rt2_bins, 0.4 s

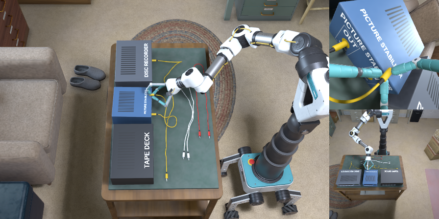R 710 -286 93, 75 -9 -65, 23 -90 38, 15, tips 0 -11 167, 18 10 167, -9 5 168. Base. Camera 778 775 1785, -7 -50 -86, -99 11 2

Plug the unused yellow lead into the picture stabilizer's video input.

0 128 128 131 128 126 128 255 128 129 127 125 126 127 130 127 126 128 128 128
